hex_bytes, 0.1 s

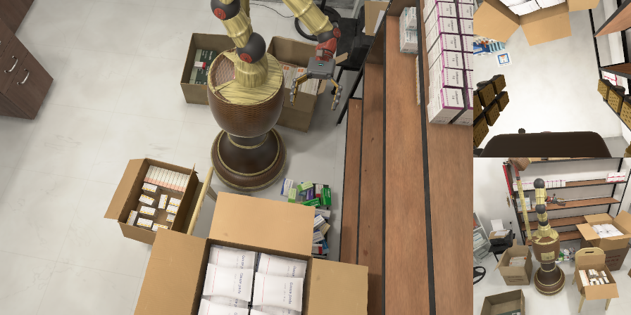R 215 1025 649, -26 24 -93, 94 -17 -31, 132. Base. Camera 2323, -5 91 41, 100 5 0

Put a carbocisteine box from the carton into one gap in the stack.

81985E8AC82A89391843F800800800
